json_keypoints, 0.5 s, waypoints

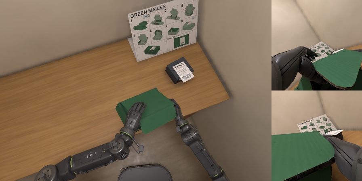R 555 -125 884, 51 77 -39, 86 -48 17, 43, tips 17 13 105, 17 68 105, 4 71 105, -10 72 102, -23 65 91. L 506 2 991, 48 -41 -78, -75 27 -61, 69, tips 13 1 105, 18 -81 106, 3 -81 105, -11 -81 102, -23 -82 89. Base. Camera 336 45 1788, 34 -3 -94, -9 -100 0
{"right": {"points": [494.3, -217.9, 930.4, 527.8, -110.3, 878.5, 582.3, -140.6, 889.3], "thumb": [17.5, 13.3, 104.9], "index": [17.2, 67.5, 105.2], "middle": [3.6, 70.8, 105.3], "ring": [-10.4, 71.7, 102.5], "little": [-22.7, 65.1, 91.3]}, "left": {"points": [448.3, 51.3, 1084.3, 472.4, 14.0, 964.2, 539.0, -10.3, 1018.2], "thumb": [12.7, 1.0, 104.9], "index": [17.6, -80.9, 105.8], "middle": [3.4, -80.6, 105.1], "ring": [-10.6, -80.8, 102.5], "little": [-23.1, -81.8, 89.0]}, "base": [0.0, 0.0, 0.000]}

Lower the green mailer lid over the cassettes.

{"right": {"points": [483.0, -190.4, 942.3, 522.1, -97.3, 869.8, 576.2, -124.3, 893.2], "thumb": [13.0, 11.2, 104.7], "index": [17.7, 66.4, 105.3], "middle": [3.4, 69.6, 105.3], "ring": [-10.4, 71.8, 102.4], "little": [-22.6, 65.0, 91.3]}, "left": {"points": [423.8, 109.3, 1024.3, 459.7, 46.2, 918.7, 520.6, 35.5, 984.1], "thumb": [12.7, 1.6, 104.4], "index": [17.6, -81.1, 105.8], "middle": [3.4, -81.1, 105.0], "ring": [-10.6, -80.9, 102.4], "little": [-23.1, -81.8, 88.8]}, "base": [0.1, -0.1, 0.000]}
